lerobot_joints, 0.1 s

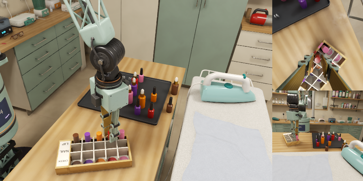R joints 0 38 118 0 24 -57, 700 -4 81, 0 0 -100, 83 -55 0, 30. Torso joints 148. Camera 956 -569 729, -22 78 -58, 95 30 4
{"j1.pos": 0.4, "j2.pos": 38.2, "j3.pos": 117.6, "j4.pos": 0.1, "j5.pos": 24.3, "j6.pos": -57.1, "grip.pos": 17, "t1.pos": 148.4}

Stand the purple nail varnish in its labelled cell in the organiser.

{"j1.pos": 0.4, "j2.pos": 37.3, "j3.pos": 117.6, "j4.pos": 0.1, "j5.pos": 25.2, "j6.pos": -57.1, "grip.pos": 17, "t1.pos": 148.4}
